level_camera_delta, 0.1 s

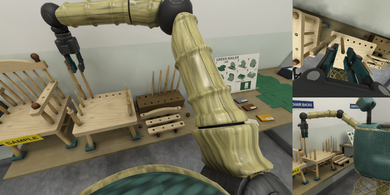R -375 299 563, 0 100 0, 97 0 24, 27. Base. Head -24 43. Camera 778, 0 68 73, 100 0 0

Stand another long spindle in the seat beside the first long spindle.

R505461501500500500500 B500500500 E500500
